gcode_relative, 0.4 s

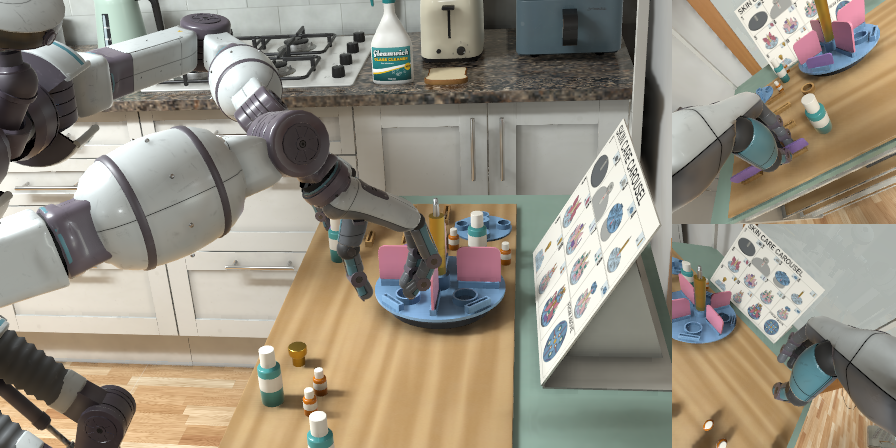R 802 -293 213, -1 0 -100, 95 30 -1, 38, tips 21 29 153, 34 87 155, 9 87 155. L 628 247 50, 5 0 -100, -100 2 -5, 0, tips 21 -46 153, 34 -66 155, 9 -67 154. Base. Camera 963 -1377 821, -18 89 -42, 98 16 -8

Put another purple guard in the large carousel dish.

T2 G91 G1 X-0.7 Y0.3 Z25.4
T2 M100 (index) 0.2 1.3 0.4
T2 M100 (middle) 0.4 1.0 0.0
